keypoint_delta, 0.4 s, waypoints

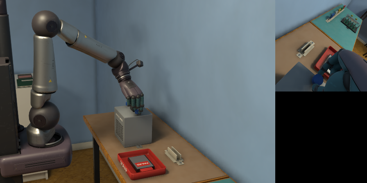R 6 489 1331, 11 99 10, 54 3 -84, 11, tips 16 28 124, 15 63 125, 7 45 63, -10 43 56, -22 41 51. Camera 1493, 0 29 96, 100 -1 0

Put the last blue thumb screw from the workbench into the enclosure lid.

R496499519531502457483500472t501507499i501493498m500500500r500500500l500500500
